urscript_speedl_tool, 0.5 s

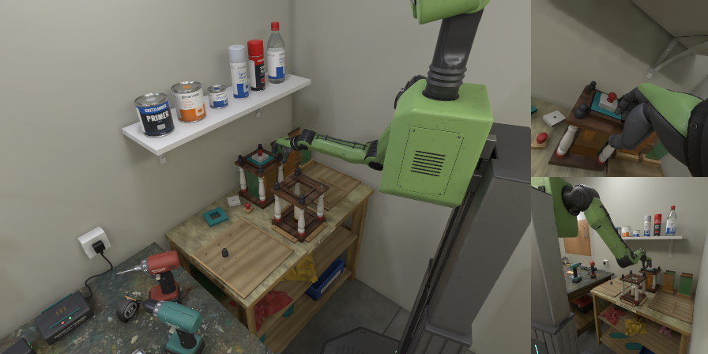R 22 795 1253, -25 95 20, -51 -31 81, 40, tips 14 19 124, 24 74 126, 6 75 126, -10 41 66. Base. Camera 1067, -3 58 81, 100 5 0

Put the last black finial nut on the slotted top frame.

speedl(in_tool([0.002, 0.000, 0.001, 0.00, 0.00, 0.00]), a=5)
rq_move(148)
set_thumb([0.000, 0.000, 0.000])
set_index([0.000, 0.000, 0.000])
set_middle([0.000, 0.000, 0.000])
set_ring([0.000, 0.000, 0.000])
set_base([0.000, 0.000, 0.558])
